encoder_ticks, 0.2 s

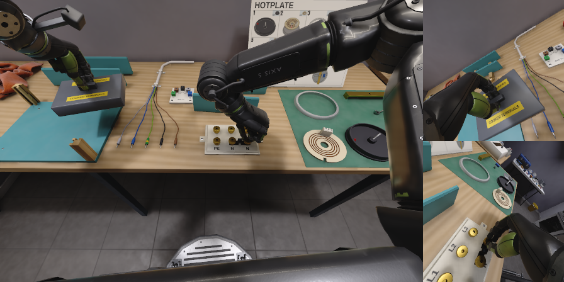R joints 113 17 -118 104 -76 102 -7, 409 -141 899, -1 0 -100, -9 -100 0, 5, tips 15 37 124, 23 57 125, 6 57 125, -10 40 66, -21 39 60. L joints 93 58 -71 104 67 -89 52, 528 299 1025, 0 0 -100, -98 -18 0, 9, tips 15 -35 124, 23 -59 125, 5 -59 125, -10 -43 56, -22 -41 51. Torso joints 339. Base. Head -5 53. Camera 96 -4 1300, 60 -5 -80, -8 -100 0
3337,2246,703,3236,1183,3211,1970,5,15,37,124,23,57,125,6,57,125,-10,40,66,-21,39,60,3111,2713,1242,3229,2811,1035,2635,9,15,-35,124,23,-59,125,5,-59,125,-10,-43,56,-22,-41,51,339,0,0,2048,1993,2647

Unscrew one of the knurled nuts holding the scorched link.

3313,2240,692,3103,1349,3230,2178,5,15,37,125,23,57,126,6,57,125,-10,40,66,-21,39,60,3113,2712,1243,3228,2813,1033,2635,0,15,-53,118,23,-50,122,5,-49,120,-10,-44,55,-21,-41,51,338,0,0,2048,1993,2647
